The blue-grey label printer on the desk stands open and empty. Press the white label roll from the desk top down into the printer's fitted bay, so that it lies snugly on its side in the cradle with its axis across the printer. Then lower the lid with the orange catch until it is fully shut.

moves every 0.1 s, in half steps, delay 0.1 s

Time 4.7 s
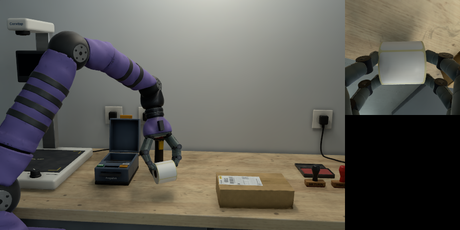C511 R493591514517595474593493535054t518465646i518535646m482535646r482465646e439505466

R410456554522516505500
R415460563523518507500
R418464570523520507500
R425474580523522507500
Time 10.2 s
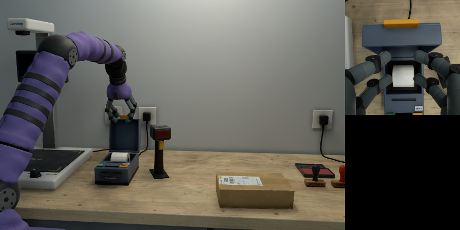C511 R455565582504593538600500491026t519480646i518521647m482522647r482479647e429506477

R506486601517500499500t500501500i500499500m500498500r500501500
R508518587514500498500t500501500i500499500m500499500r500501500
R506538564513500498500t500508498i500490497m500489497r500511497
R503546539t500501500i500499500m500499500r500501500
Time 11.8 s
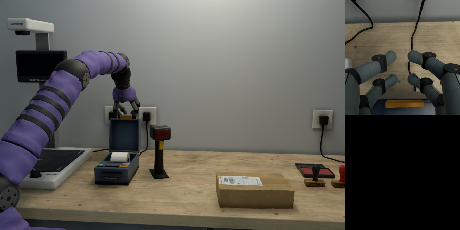C511 R457570606505587550600500491014t519485647i518515646m482515646r482485646e432522495

R495478443
R493480439
R492484433498500501500
R492490428496500502500
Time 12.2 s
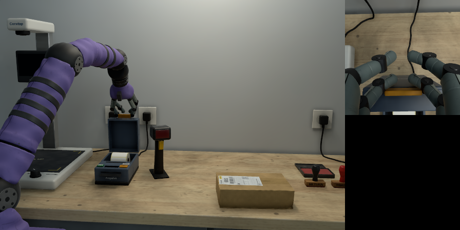C511 R456566593505586550600500491014t519485647i518515646m482515647r482485646e431511484

R493498430494500501500r500501500
R494504432494500501500
R494512432494500501500
R497520433494500501500
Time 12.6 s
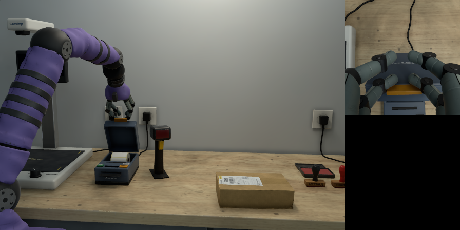C511 R454566578504588547600500491014t519485647i518515646m482515647r482485646e427502471

R497528437494500501500
R496534440492500502500
R496540444492500502500
R496546449494500501500
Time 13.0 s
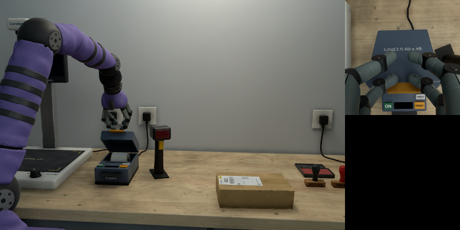C511 R453573564504590543600500491014t519485647i518515646m482515647r482485646e424497461

R496552455494500501500
R496552464494500501500
R497544475496500500500
R499534483496500500500
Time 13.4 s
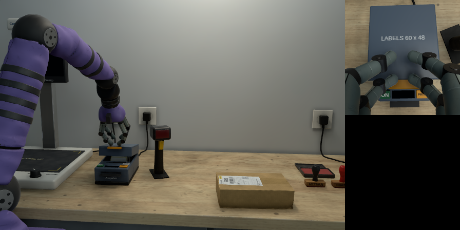C511 R452584555503592539600500491014t519485647i518515646m482515647r482485646e423496458

R498526487
R498522492
R500512496
hold
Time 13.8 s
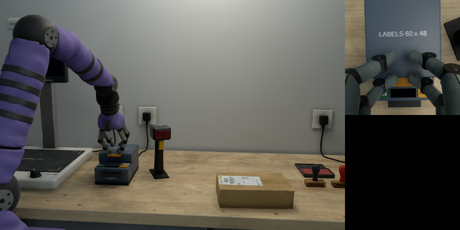C511 R452589552503592538600500491014t519485647i518515646m482515646r482486646e423496458

Rr500499501
Rm500501501
R500502500t500497500i500503500m500504501r500495501
R500480500t500492500i500509500m500511501r500488501
R501452497t500487500i500514500m500519500r500480500
R499424489t500484500i500517501m500519500r500481500
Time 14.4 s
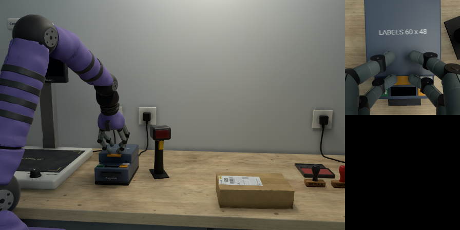C511 R452588552503593538600500491020t519482647i518518646m482517647r482482647e423496457

R498406481t500482500i500518501m500517500r500483500
R497404470t500482500i500519500m500516500r500485500
R496410464t500482500i500519500m500517500r500484500
R498430468t500486500i500515500m500514500r500487500
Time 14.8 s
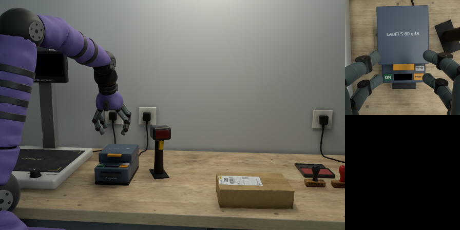C511 R451569548503592538600500491062t519461647i518538647m482539647r482460647e417493450

R497452475i500509500
R498476487498500501500i500504499
R500492496
hold
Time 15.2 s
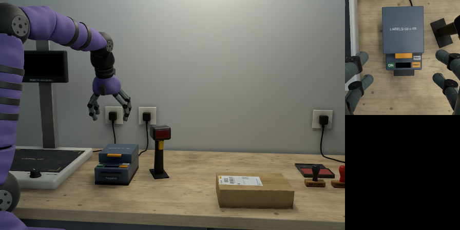C511 R451558543503592538600500491089t519447647i518552647m482552647r482448647e412491444

hold
hold
hold
R501500502
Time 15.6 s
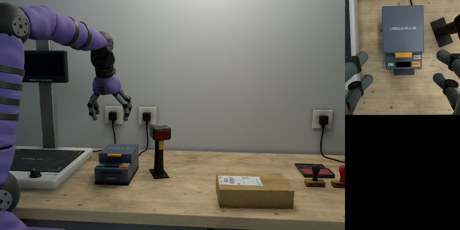C511 R451557542503593537600500491091t519447647i518553647m482553647r482448647e412491445

R501500502
hold
hold
hold
